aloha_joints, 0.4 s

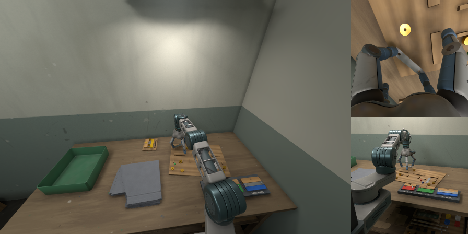R joints 17 -26 68 37 0 74 -102, 755 36 51, 0 0 -100, -36 93 0, 80, tips 0 -49 157, 100 0 155, 0 50 157, -101 0 154. Torso joints 577. Base. Camera 29 152 772, 85 -10 -52, -12 -99 0
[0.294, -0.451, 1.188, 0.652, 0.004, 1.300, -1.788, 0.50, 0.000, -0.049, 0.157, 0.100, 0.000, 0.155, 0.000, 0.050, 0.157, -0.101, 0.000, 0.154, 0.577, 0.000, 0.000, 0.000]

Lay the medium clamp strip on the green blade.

[0.310, -0.469, 1.157, 0.674, 0.004, 1.307, -1.787, 0.41, 0.000, -0.033, 0.154, 0.098, 0.000, 0.156, 0.000, 0.026, 0.151, -0.097, 0.000, 0.156, 0.578, 0.000, 0.000, 0.000]
